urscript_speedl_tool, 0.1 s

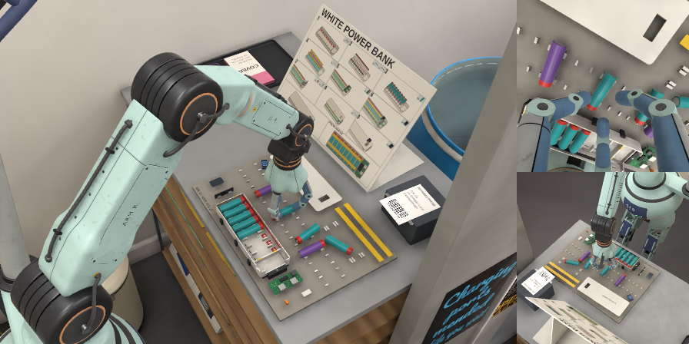R 59 1008 801, -1 100 0, 50 1 -87, 37, tips 0 -26 147, 23 13 147, -23 13 147. Base. Camera 1062, 0 74 67, 100 0 0

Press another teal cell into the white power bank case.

speedl(in_tool([0.000, 0.000, 0.000, 0.00, 0.00, 0.00]), a=5)
rq_move(189)
set_thumb([0.000, 0.000, 0.000])
set_index([0.000, 0.000, 0.000])
set_middle([0.000, 0.000, 0.000])
set_base([0.000, 0.000, 0.00])
